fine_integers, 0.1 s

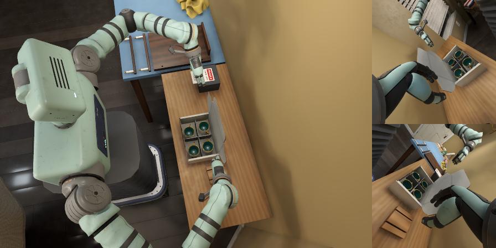R 478 -189 196, 18 7 -98, 9 99 9, 38, tips 13 14 104, 18 64 105, 3 64 105. L 481 189 262, 17 -6 -98, -15 99 -8, 38, tips 12 -14 104, 18 -64 106, 4 -65 105. Base. Camera 325 -317 1127, 7 34 -94, 98 -20 0
47752,-18872,19584,1425,29581,1146,3796,1287,1370,10424,1808,6417,10491,292,6436,10465,48123,18881,26168,-2319,29689,-1072,3751,1242,-1435,10434,1783,-6415,10566,361,-6475,10541,0,0,0

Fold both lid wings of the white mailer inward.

48524,-17735,20540,-1039,29309,1402,3813,1297,1349,10425,1805,6424,10488,295,6444,10461,48885,17801,25625,-90,29482,-1252,3761,1255,-1411,10435,1780,-6422,10563,368,-6428,10535,0,-4,4
